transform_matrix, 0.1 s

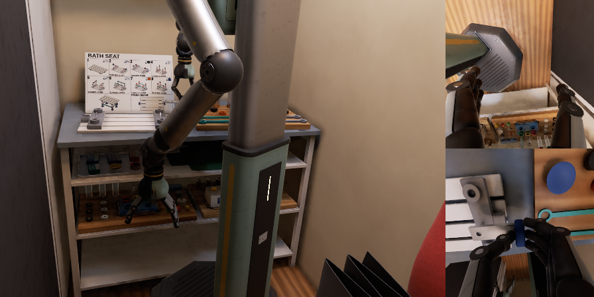R 458 -225 927, 0 -1 -100, -58 -81 1, 11, tips 0 -15 144, 23 15 146, 0 15 146, -23 14 146. L 75 251 671, 0 2 -100, 66 75 1, 126, tips 0 76 145, 23 -74 147, 0 -74 147, -23 -74 147. Base. Camera -729 883 1301, 61 -71 -35, -74 -66 6
right matrix: 0.813 -0.582 -0.003 0.458 -0.582 -0.813 -0.006 -0.225 0.001 0.007 -1.000 0.927; gripper: 0.011; thumb: 0.000 -0.015 0.144; index: 0.023 0.015 0.146; middle: 0.000 0.015 0.146; ring: -0.023 0.014 0.146
left matrix: -0.748 0.664 -0.004 0.075 0.664 0.748 0.023 0.251 0.018 0.015 -1.000 0.671; gripper: 0.126; thumb: 0.000 0.076 0.145; index: 0.023 -0.074 0.147; middle: 0.000 -0.074 0.147; ring: -0.023 -0.074 0.147
base: 0.000 0.000 0.000

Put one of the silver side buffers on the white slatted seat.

right matrix: 0.813 -0.582 0.000 0.468 -0.582 -0.813 -0.004 -0.199 0.002 0.003 -1.000 0.913; gripper: 0.000; thumb: 0.000 0.005 0.135; index: 0.023 0.004 0.142; middle: 0.000 0.004 0.142; ring: -0.023 0.003 0.142
left matrix: -0.748 0.664 -0.002 0.075 0.664 0.748 0.023 0.251 0.017 0.016 -1.000 0.671
